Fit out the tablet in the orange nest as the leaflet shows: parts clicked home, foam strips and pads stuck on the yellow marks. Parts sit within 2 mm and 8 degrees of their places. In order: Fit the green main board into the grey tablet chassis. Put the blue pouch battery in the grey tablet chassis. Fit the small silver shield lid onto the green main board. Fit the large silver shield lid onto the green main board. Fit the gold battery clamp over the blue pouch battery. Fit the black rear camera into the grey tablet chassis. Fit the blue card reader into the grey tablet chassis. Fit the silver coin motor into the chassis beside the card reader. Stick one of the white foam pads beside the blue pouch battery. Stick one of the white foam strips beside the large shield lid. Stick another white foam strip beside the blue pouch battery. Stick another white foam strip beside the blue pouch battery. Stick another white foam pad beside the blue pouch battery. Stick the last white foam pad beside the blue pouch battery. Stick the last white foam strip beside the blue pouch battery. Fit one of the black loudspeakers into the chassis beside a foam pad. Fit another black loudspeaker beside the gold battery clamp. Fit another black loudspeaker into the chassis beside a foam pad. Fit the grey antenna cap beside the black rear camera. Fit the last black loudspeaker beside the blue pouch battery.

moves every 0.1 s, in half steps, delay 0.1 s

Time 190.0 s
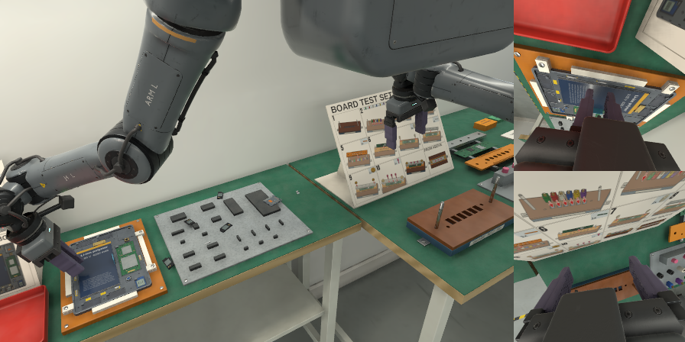C530 R598610469518598510589480542094e630565384 L390643391533593517454500589021e446564377

hold
hold
hold
Le509506495
Le519516489
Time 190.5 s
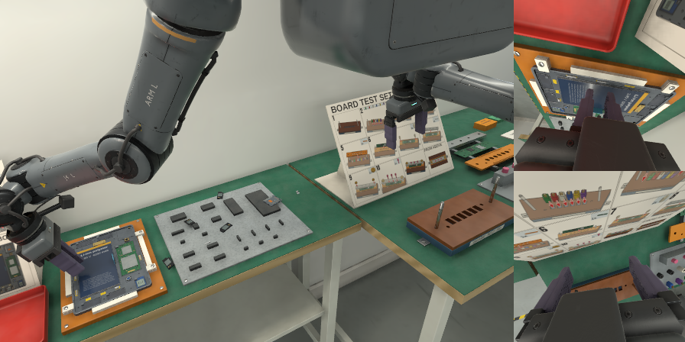C530 R598610469518598510589480542094e630565384 L390643391533593518454500589021e446564377

Le528520487
Le529518488
Le528516490
Le528514492
